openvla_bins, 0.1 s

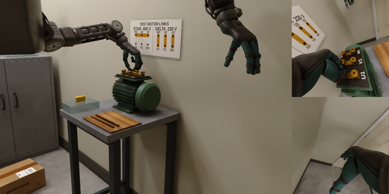R 287 -93 731, 0 96 30, 41 27 -87, 96, tips 15 -12 123, 21 106 124, 4 106 125, -13 107 122. L -73 -145 1241, -1 97 26, -93 -11 34, 10, tips 27 -41 120, 23 -64 124, 5 -69 125, -10 -40 64. Base. Camera 370, 2 -97 -26

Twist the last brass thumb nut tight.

128 128 128 128 128 128 255 128 128 128 128 128 128 128 128 128 128 128 128 128 128 128 128 128 128 120 126 131 128 128 128 129 128 129 129 128 128 128 128 128 128
